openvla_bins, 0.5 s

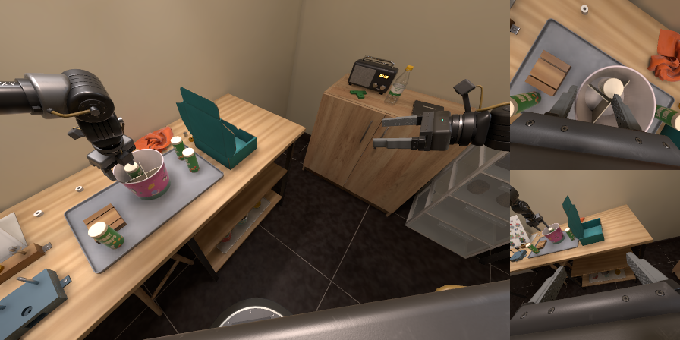R 334 -99 492, -74 -9 66, 59 -56 59, 110. L -438 -3 620, -32 52 80, 38 -70 61, 64. Base. Camera 617, 0 -66 -75

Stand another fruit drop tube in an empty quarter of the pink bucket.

128 128 128 128 128 128 255 132 192 68 127 120 115 148 128 128 128
